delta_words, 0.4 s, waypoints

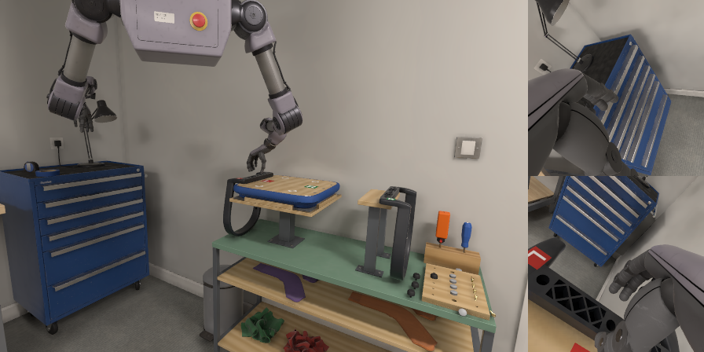R -36 219 1448, -5 100 2, -87 -5 50, 50, tips 15 14 124, 23 79 126, 5 79 125, -14 79 121, -35 79 109. L -830 31 1358, 0 100 0, 28 0 -96, 96, tips 15 12 123, 26 -105 124, 5 -106 125, -16 -106 122, -40 -102 103. Base. Camera 1263, 0 17 99, 100 -2 0

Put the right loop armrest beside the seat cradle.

R right 47 up 138 away 28 tipnear 1 tipright 1 close 1t500500500i500501500m500501500r500501500l500501500 B500500500
